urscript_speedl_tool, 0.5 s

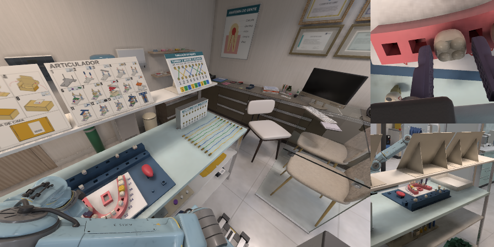R -452 619 250, 10 98 15, 85 -1 -53, 38. Base. Camera 697, 0 56 83, 100 0 0

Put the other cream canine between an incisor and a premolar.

speedl(in_tool([-0.012, -0.056, -0.028, 0.03, -0.07, -1.14]), a=5)
rq_move(120)
set_base([0.000, 0.000, 0.000])
